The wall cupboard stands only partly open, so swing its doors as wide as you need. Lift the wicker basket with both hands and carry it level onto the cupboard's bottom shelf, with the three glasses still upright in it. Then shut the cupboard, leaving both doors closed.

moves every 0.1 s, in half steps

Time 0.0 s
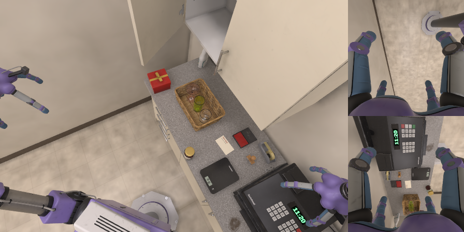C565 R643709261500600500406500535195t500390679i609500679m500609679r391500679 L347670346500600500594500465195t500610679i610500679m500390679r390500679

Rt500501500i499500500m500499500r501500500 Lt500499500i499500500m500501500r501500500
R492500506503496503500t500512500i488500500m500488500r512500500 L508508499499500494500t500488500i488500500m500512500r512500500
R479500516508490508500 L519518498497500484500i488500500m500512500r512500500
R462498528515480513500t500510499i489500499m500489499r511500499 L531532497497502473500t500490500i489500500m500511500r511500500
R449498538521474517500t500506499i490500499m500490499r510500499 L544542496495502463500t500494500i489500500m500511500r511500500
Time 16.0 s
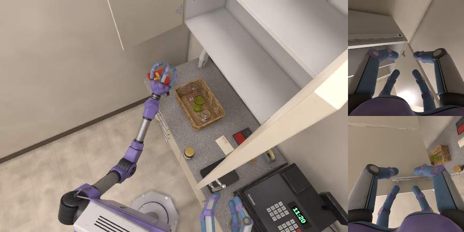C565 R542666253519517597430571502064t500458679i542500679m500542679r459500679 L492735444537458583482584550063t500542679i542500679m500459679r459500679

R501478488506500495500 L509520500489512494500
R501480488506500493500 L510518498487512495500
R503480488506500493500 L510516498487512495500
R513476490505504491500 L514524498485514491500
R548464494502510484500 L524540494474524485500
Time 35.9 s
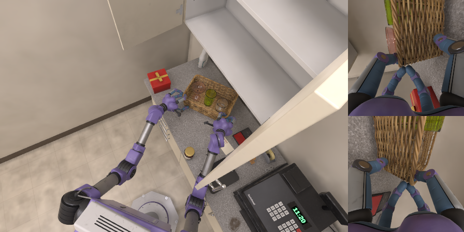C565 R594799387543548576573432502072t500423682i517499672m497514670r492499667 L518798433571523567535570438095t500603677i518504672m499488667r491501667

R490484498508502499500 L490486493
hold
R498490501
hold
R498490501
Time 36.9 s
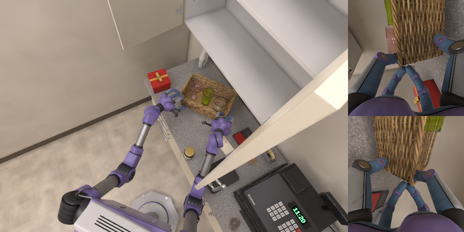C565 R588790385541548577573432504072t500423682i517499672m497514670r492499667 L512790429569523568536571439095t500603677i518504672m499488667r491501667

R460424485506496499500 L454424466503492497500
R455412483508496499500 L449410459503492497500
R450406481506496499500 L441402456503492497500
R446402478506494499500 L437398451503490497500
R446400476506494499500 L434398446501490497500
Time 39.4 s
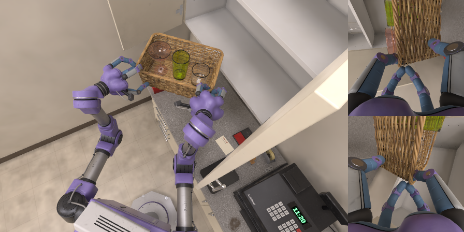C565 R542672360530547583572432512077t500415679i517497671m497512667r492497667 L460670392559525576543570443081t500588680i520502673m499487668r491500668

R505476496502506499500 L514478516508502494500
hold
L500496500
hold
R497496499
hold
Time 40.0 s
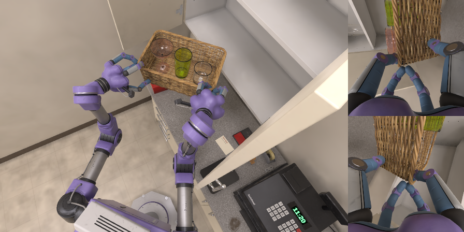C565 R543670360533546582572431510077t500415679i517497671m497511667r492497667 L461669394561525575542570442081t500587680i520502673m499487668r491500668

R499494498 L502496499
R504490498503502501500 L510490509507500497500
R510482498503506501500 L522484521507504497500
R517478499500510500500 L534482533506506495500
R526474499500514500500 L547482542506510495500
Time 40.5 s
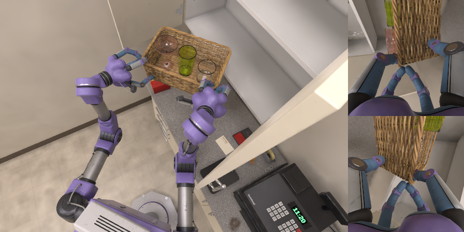C565 R546667360538546580572431506077t500415679i517497671m497511667r492497667 L467666399566525571539570440081t500587680i520502673m499487668r491500668

R535476500503518501500 L564482550506514495500
R542480501503520501500 L576486558508516494500
R552482503502522499500 L590488560508516494500
R557488505502522499500 L597492562508518494500
R559492504502520499500 L599496559508516494500
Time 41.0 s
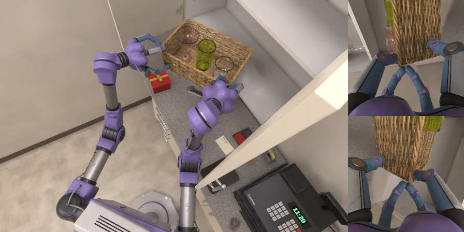C565 R560664361552547572572432492077t500415679i517497672m497511667r492497667 L489664414578525557526569433081t500587680i520502673m499487668r491500668

R556496503502518499500 L595500552508514494500
R554498504502516499500 L590500545508512494500
R553500505502516499500 L586502541508510494500
R550502504502514499500 L581504534508508494500
R549504502502512499500 L577506529506506493500
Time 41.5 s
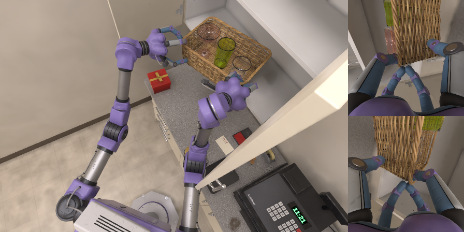C565 R575665363562547563570431482077t500415679i517497671m497511667r492497667 L512665425586525545517569430080t500586680i520502673m499487668r491500668

R544504500503508501500 L568504525506506493500
R540502502503506501500 L562502521508504492500
R535502500502506499500 L556500517508502494500
R532502499502506499500 L550498515506500495500
R530504500502504499500 L544500511506500493500
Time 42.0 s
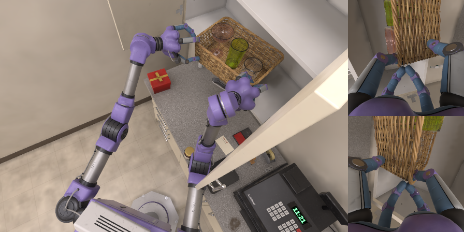C565 R585667363566547559569431477077t500415679i517496671m497511667r492497667 L527667430588525540512570429079t500586681i520502674m499487668r491501667

R529504500502502499500 L540504511506500493500
R524510500502502499500 L535512509
R519514498502502499500 L527514508
R505514498 L513514505
R495512498 L499510503
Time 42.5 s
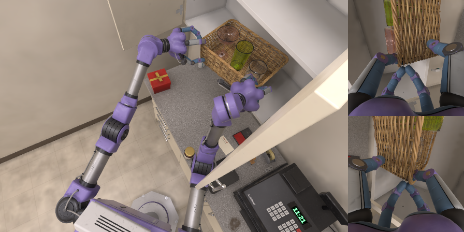C565 R590671363567546558568431475077t500415679i517496671m497511667r492497667 L534671431589524538511570429079t500585681i520502674m499487668r492501667

R488510497 L489508500
R488508497503498501500 L491508500
R495508498 L499508503
R502508499 L508506503
R504504498500500500500 L508502503
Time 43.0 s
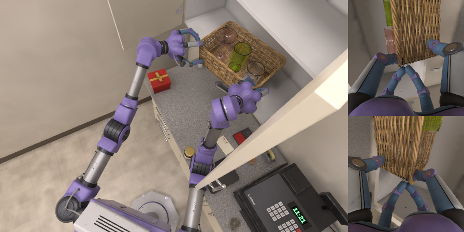C565 R589673363567546559568431475077t500415679i517497672m498512667r493497667 L532674431589524539512570429079t500585681i520501674m499487668r492501667

hold
L505500502
R503502501
hold
R502502499
R502504499i491502494m502496497r504501497 L506502504t500503499i490500494m504508495r504500498
R503502501i499500500m500499500r501500500 L506500504t500501500i499500500m500501500r501500500
R502500499t500498500i502500500m500503500r497499500 L505498502t500502500i502500500m500498500r498500500
Rt500495500i503500500m500505501r495499501 L504500500505498496500t500503501i504499500m500495501r496499501
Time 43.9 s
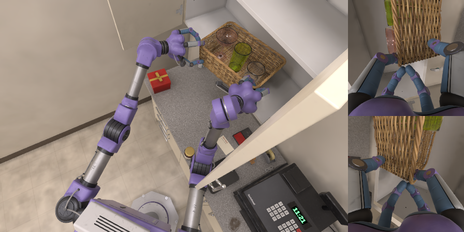C565 R589673363567546558568431475078t500415679i519496673m499513668r493496667 L533673431589523539512570430082t500588680i522502675m499486668r491502668

R499496498t500490500i519501503m500521505r479501506 L504500500t500508500i519499501m500479505r480499505
R499494498t500482500i553503505m501549511r450503511 L503498501t500521498i549499503m501447509r453499510
R497486499t500480500i568503505m501560512r435503512 L500490500t500523496i561499504m501436510r437499512
R494474496i552502503m501555506r440502507 L495478498i549499502m501445505r440499506
R486466489t500495500i526501500m501534500r462501501 L486470489t500504500r461500501
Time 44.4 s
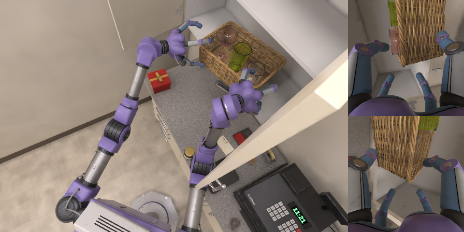C565 R589670363567546558568431475161t500391679i582499679m499572681r430499681 L533670430589521540514571431169t500613677i579500680m500424680r431500681

R476468480t500502500m501517498r481501498 L477470482t500497502r480500499
R470468476t500507500i502500500m500507499 L471468478t500493502m500495499r492500499
R469460474t500509500m500504500 L467462475t500491501i502500500
R468452473t500509500i501500500m500502500 L465454472t500491500
R467450471t500509500r499500500 L467450471t500491500r499500500
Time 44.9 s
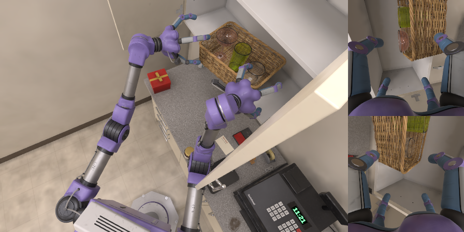C565 R581660356567546558568431475170t500400679i589500679m500589679r411500679 L525660424589521540514571431173t500604679i589500679m500411679r411500679

R473462479t500509500 L475462478t500491499
R488480488t500507500 L486480489t500491500
Lt500492500
R501502502 Lt500495500
hold
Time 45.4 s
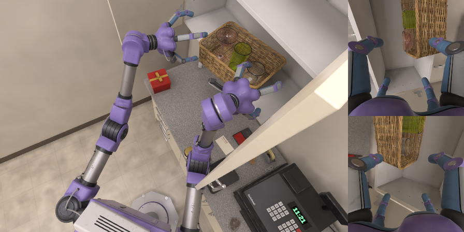C565 R578655354567546558568431475160t500410679i589500679m500589679r410500679 L522655421589521540514571431160t500591679i590500679m500411679r410500679

hold
hold
R490500511509498505500t500511500i491500500m500490500r505500500 L497516512503504497500t500490500i495500500m500506500r510500500
R477500521519496509500 L492530526507510490500
R463502534528494514500i496500500m500496500r505500500 L484544538510512487500i495500500m500506500r504500500
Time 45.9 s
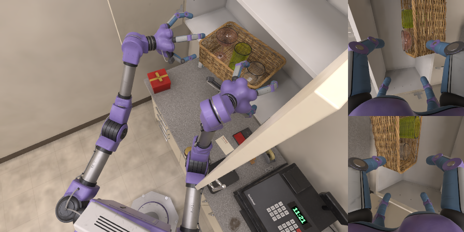C565 R575655357564543564572437470143t500419679i582500679m500581679r414500679 L521659425592516537514573433146t500581679i586500679m500415679r419500679

R455502542534490518500t500498500i497500500m500497500r505500500 L483546540511512484500t500501500i495500500m500506500r503500500
R446502550541488523500t500497500r505500500 L484548538511512484500i495500500
R439502555546486530500t500499500 L480550539511510484500t500501500
R436502557546484534500t500499500i500501500m500499500r501500500 L478550538512508482500t500500499i499500500r501500500
R437500556545482537500t500506500i491500500m500490500r510500500 L477552537512504482500t500495500i491500500m500509500r509500500
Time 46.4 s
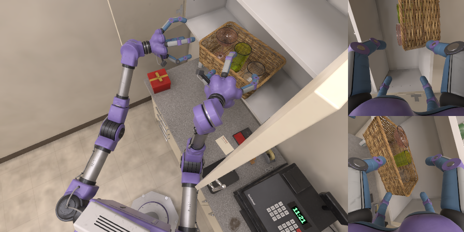C565 R559655371546528584588472461143t500417679i580500679m500580679r419500679 L516671435596499529519577439142t500582679i581500679m500420679r420500679

R438502558545482537500t500503500i499500500m500499500r501500500 L479552536512502484500t500498500i499500500m500500501r501500500
R441504559542480536500t500507500i491500500m500492500r509500500 L474552536513500485500t500494500i491500500m500507500r508500500
R444504560541478534500t500499500i504500500m500505500r496500500 L470554535514498487500t500501500i503500500m500496500r496500500
R450506564541478532500 L471554533514496487500t500501500
R467510563534482522500 L467554534515494489500
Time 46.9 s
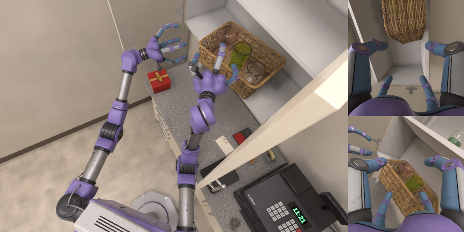C565 R543655388524506597596514475138t500421679i579500679m500579679r422500679 L508685444594484529530581449138t500580679i578500679m500422679r422500679

R487512558527488506500 L464554533516492493500
R505510546517496490500 L463552530518490496500
R514506536511502480500 L461552526518488501500
R517504528507504477500 L459550525519488503500
R515504524505504478500 L456550524520490506500
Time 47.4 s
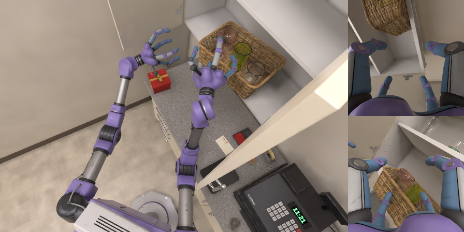C565 R545656398522491597597506478140t500420679i580500679m500580679r420500679 L498698451591478535534588467139t500580679i579500679m500421679r421500679

R515504524507504482500 L453550523519488509500
R513504525510504487500 L452546519520488511500
R517504528510504489500 L449544518521488513500
R518506531510504489500r501504501 L450544520521486513500
R519506533511504486500r501506501 L447540519520484511500
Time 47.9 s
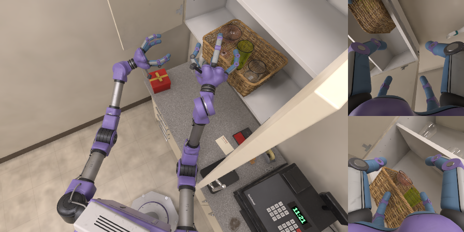C565 R548657405523482596597497476140t500420679i580500679m500580679r419496679 L484710457589480542527595488139t500580679i579500679m500421679r421500679

R520506535513504485500r502506501 L445538518521484508500
R521508537514504483500r502507501 L442530517523482507500
R520508535514506483500r502508500 L442522517524480505500
R521506532512506484500r503508500 L447506515522478499500
R521506532512506484500 L454494514522480495500
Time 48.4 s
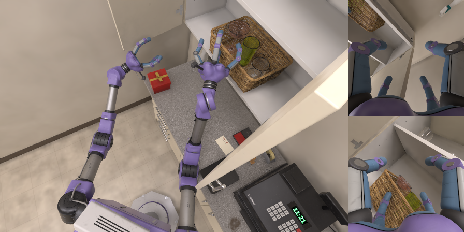C565 R553658414523468592595488472140t500420679i580500679m500580679r420499679 L469715461581474552523596512139t500580679i579500679m500421679r421500679

R522506530512506484500 L467484510521484497500
R519508529511508484500r502506500 L477482508520486500500
R518506527508508483500 L489488505512492501500
R517504523509506485500
R510504509510502493500
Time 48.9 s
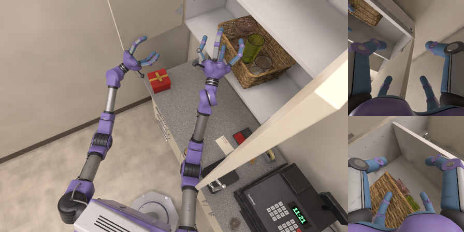C565 R556660421523458588592479466140t500420679i580500679m500580679r421500679 L465712463577468555522594525139t500580679i579500679m500421679r421500679

R499506492514496502500
R488506479517492508500
R485510472518490512500r499500500 L500500500
R480512461524492514500r499496500
R481520447530494509500
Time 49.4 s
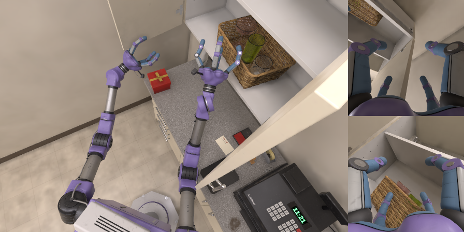C565 R553662413522445581595494470140t500420679i580500679m500580679r421502679 L465712463577468555522594525139t500580679i579500679m500421679r421500679

R483530431537504495500r499497500
R489538417539518480500
R494542413536528469500r499499500
R498544416532536464500
R498546416530540460500
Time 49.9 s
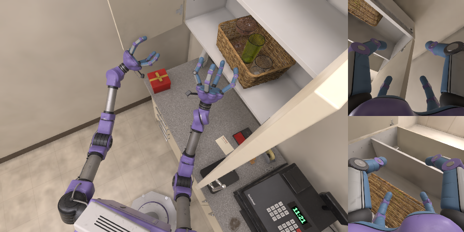C565 R551671391520420556585485449140t500420679i580500679m500580679r421500679 L465712463577468555522594525139t500580679i579500679m500421679r421500679

R498546416529540461500
R496544423527538466500
R496540432525534472500
R495534445519528478500
R497526458515520485500
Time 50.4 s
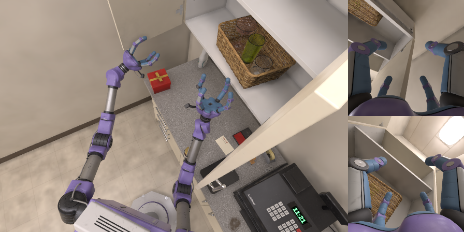C565 R549681372511407535560478423140t500420679i580500679m500580679r421500679 L465712463577468555522594525139t500580679i579500679m500421679r421500679

R497514477509512491500
R499504494505504496500 L500500500
hold
hold
hold
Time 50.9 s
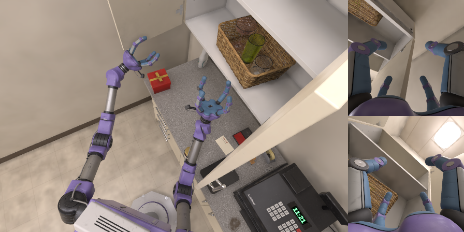C565 R549682370509405531557479421140t500420679i580500679m500580679r421500679 L465712463577468555522594525139t500580679i579500679m500421679r421500679

R498510486505506496500 L498496501506496504500
R497520469509514491500 L497492499512494508500
R496532451516524486500 L497490499516492511500
R493538440521530482500 L496488500517492510500
R492548427527536482500 L496488500517492510500
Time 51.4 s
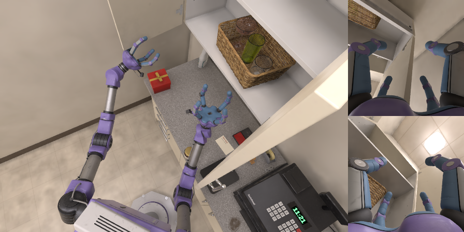C565 R548689359503402519539484409140t500420679i580500679m500580679r421500679 L464710463576467555513592537139t500580679i579500679m500421679r421500679

R491554416530542480500 L496486500517492508500
R491556412532546484500 L495484502516492506500
R491554412533548485500 L496484502516492502500
R493554416535548489500 L504490494514496498500
R494552417535548491500 L515496485514500498500
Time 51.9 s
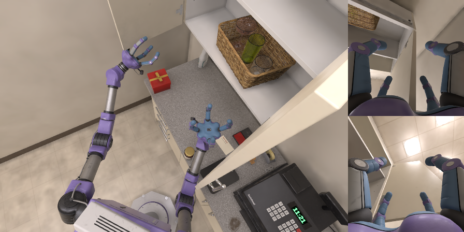C565 R545703335493401492497508400140t500420679i580500679m500580679r421500679 L464706462574461554508586550139t500580679i579500679m500421679r421500679

R496548421537548495500 L526502475513504499500
R494544424539548498500 L534508467514506502500
R497538429536544502500 L540512467518504512500
R500532436534538502500 L541510469525498517500
R502524445529532502500 L547512468533492525500
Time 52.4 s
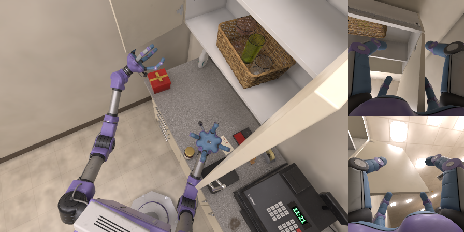C565 R544714316485407468460536416140t500420679i580500679m500580679r421500679 L473708454578459547501576565139t500580679i579500679m500421679r418501679

R501518453526526504500 L551514471538486531500r504498500
R501512458524522505500 L548512474539484533500r504498500
R503510457523520503500 L547512477537482534500
R506506456524520500500 L549514483537482534500r501500500
R507502451525516498500 L548512485538482536500r499501500
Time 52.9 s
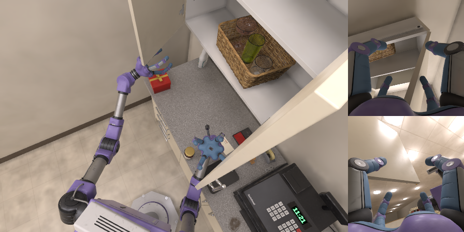C565 R545717304479415453444550434140t500420679i580500679m500580679r421500679 L487712448582467546470545584139t500580679i579500679m500421679r421500679

R508490448524510489500 L548510490535482535500
R510480449519504483500 L548508490531482535500
R512474458512498477500 L547506492527486532500
R508470468504492474500 L544504496524488529500
R504470481498488475500 L543502498521488528500
